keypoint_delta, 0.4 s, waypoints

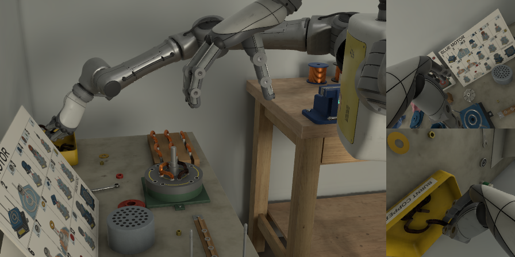R -422 477 1247, -77 51 37, -3 56 -83, 3, tips 17 39 134, 26 58 136, 7 59 135, -12 47 60. L 59 192 668, 0 100 0, 97 0 24, 104, tips 9 10 133, 25 -112 135, 6 -113 135, -11 -113 131. Base. Camera 566, 0 35 94, 100 0 0

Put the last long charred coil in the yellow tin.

R498530500499498497499494504t500499500i500499500m500499500r500500500 L501500500500499501500499501 B500500500
